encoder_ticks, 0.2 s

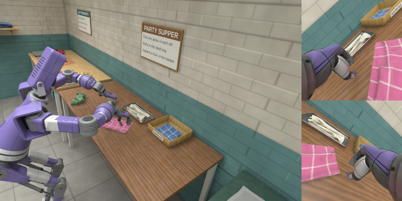R joints 129 43 -101 100 57 -61 64, 627 -140 107, 7 0 -100, 99 7 7, 30, tips 15 24 124, 21 70 126, 4 69 125, -13 70 122. L joints 131 45 -104 98 60 -55 58, 634 157 108, 8 0 -100, -99 13 -7, 30, tips 15 -24 124, 21 -70 126, 4 -70 125, -13 -70 122. Torso joints 341. Base. Camera 197 -1243 937, 45 76 -46, 88 -47 7
3515,2538,900,3187,2695,1357,2777,30,15,24,124,21,70,126,4,69,125,-13,70,122,3541,2557,863,3164,2734,1419,2710,30,15,-24,124,21,-70,126,4,-70,125,-13,-70,122,341,0,0,2048

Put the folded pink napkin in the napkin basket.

3516,2538,900,3188,2694,1356,2778,30,16,23,124,21,70,125,4,69,125,-13,70,122,3541,2558,864,3166,2733,1420,2711,31,15,-23,124,21,-70,125,4,-70,125,-12,-70,122,341,1,24,2020
